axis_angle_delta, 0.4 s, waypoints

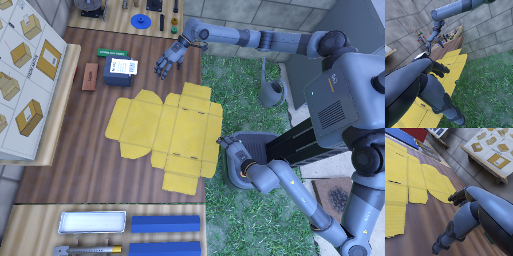R 697 -266 818, 15 20 -97, 72 65 24, 96, tips 17 -13 122, 29 106 123, 6 107 125, -18 107 121. L 434 120 825, 1 -27 -96, -50 83 -24, 96, tips 17 13 122, 29 -106 123, 6 -107 124, -18 -107 121. Base. Camera 739 359 1636, -16 -38 -91, -99 3 16

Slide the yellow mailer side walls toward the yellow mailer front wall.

right position: -5.5 4.0 0.8; rotation: -0.12 0.34 -0.93 27.7; thumb: 0.0 0.0 0.0; index: 0.0 0.0 0.0; middle: 0.0 0.0 0.0; ring: 0.0 0.0 0.0
left position: 11.8 5.2 0.7; rotation: 0.32 0.24 0.92 26.9; thumb: 0.0 0.0 0.0; index: 0.0 0.0 0.0; middle: 0.0 0.0 0.0
base: 0.0 0.0 0.0
